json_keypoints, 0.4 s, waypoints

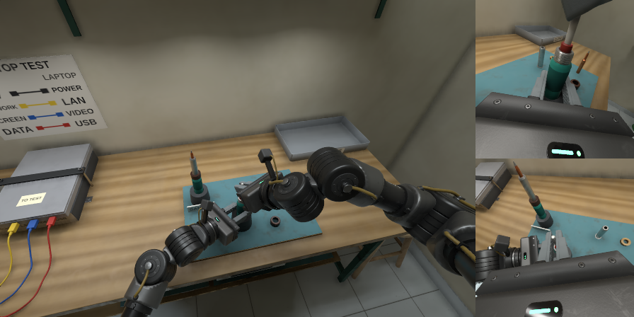R 517 20 185, 57 55 -61, 69 -72 0, 7. L 520 10 82, 70 -69 -19, -70 -72 1, 29. Camera 132 5 665, 72 5 -70, 6 -100 0
{"right": {"points": [448.5, -46.0, 258.3, 507.5, 29.7, 185.1, 526.1, 10.4, 185.0]}, "left": {"points": [435.8, 92.4, 105.5, 502.8, -7.4, 82.3, 537.0, 27.7, 82.0]}}

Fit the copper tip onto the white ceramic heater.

{"right": {"points": [448.4, -46.5, 262.2, 499.3, 37.0, 188.3, 533.8, 1.0, 188.2]}, "left": {"points": [435.3, 92.7, 104.9, 512.4, 3.1, 81.9, 526.4, 17.5, 81.8]}}
